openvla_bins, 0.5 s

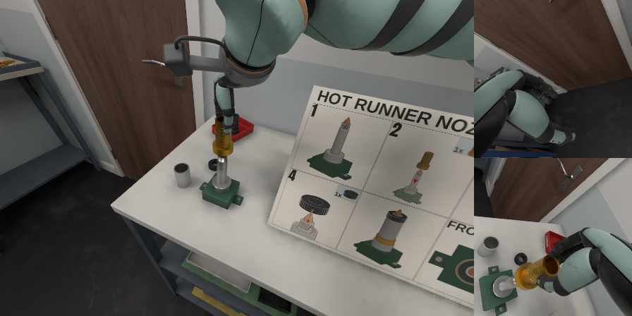R -22 -62 320, -8 75 66, -23 -66 72, 22, tips 12 23 104, 17 59 105, 4 57 105. L -438 -44 257, -8 74 66, 23 66 -71, 51, tips 13 -7 105, 18 -71 106, 3 -71 105. Base. Head -14 24. Camera 373, 8 -75 -66

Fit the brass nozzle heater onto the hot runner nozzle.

123 169 164 128 128 128 23 128 128 128 128 128 128 128 128 128 128 128 128 128 128 128 161 128 128 128 128 128 128 128 128 128 128 128 128 128 128
